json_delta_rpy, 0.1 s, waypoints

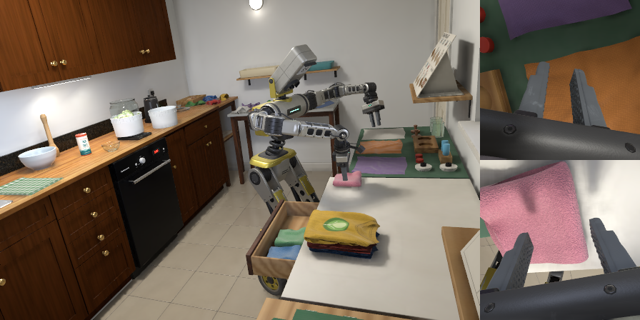R 476 -134 863, -2 18 -98, 38 -91 -17, 61. L 389 357 966, 31 -29 -90, -94 6 -34, 24. Base. Camera 1284 -1514 1501, -70 64 -31, 70 70 -14

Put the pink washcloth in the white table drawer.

{"right": {"position": {"x": 0.1, "y": 0.5, "z": -9.1}, "rotation": {"roll": 0.0, "pitch": 0.3, "yaw": 0.3}}, "left": {"position": {"x": -0.1, "y": 0.0, "z": 0.8}}}
